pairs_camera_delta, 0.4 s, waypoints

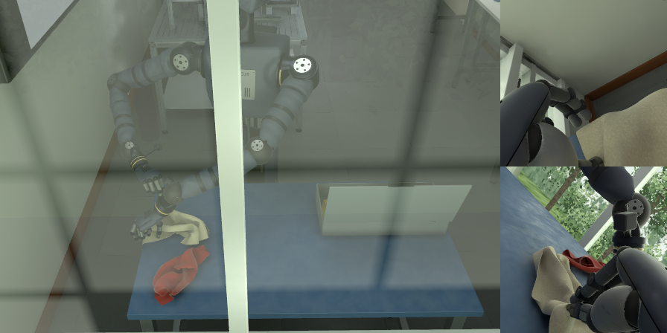R -323 112 1847, 32 93 18, 51 -1 -86, 0, tips 16 40 125, 21 51 126, 5 40 122, -10 43 56, -22 42 51. L -356 244 1770, -1 80 60, 99 -8 13, 44, tips 14 -17 124, 23 -76 125, 6 -76 125, -10 -40 66, -22 -39 59. Base. Camera 1272, -2 -80 -60

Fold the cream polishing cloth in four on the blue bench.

R: position x=+0 y=+0 z=+0 thumb thumb_x=+3 thumb_y=+31 thumb_z=-15 index index_x=-2 index_y=-17 index_z=-7 middle middle_x=-1 middle_y=-6 middle_z=-4 ring ring_x=+0 ring_y=-1 ring_z=+0 little little_x=+1 little_y=-1 little_z=+1 | L: position x=+8 y=+2 z=+3 rotation rx=+0.2 ry=-0.1 rz=-0.5 grip=-1 thumb thumb_x=+0 thumb_y=+0 thumb_z=+0 index index_x=+0 index_y=+0 index_z=+0 middle middle_x=+0 middle_y=+0 middle_z=+0 ring ring_x=+0 ring_y=+0 ring_z=+0 little little_x=+1 little_y=+0 little_z=+0 | base forward=+0 left=+0 turn_left=-0.1
